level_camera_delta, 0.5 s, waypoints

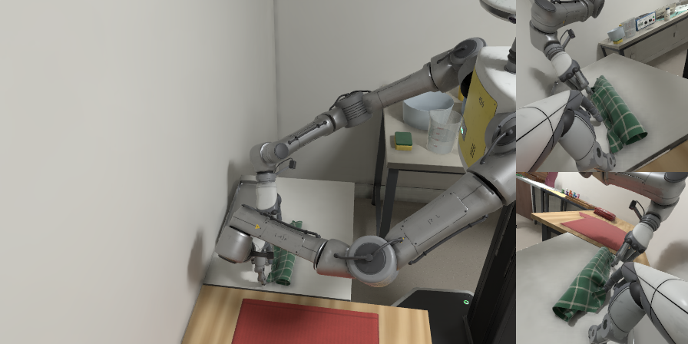R 12 1029 1114, 20 98 -5, -20 0 -98, 40, tips 12 12 134, 16 90 135, 7 47 80, -11 43 71. L -25 1027 928, 20 98 -4, -20 0 -98, 40, tips 12 -12 134, 16 -90 135, 7 -47 80, -11 -43 71. Base. Camera 1828, -3 59 81, 100 5 0

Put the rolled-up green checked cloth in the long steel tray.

R513462503506528509501t500500500i500500500m500500500r500500500 L511464492499471510499t500500500i500500500m499500500r500500500 B500500500
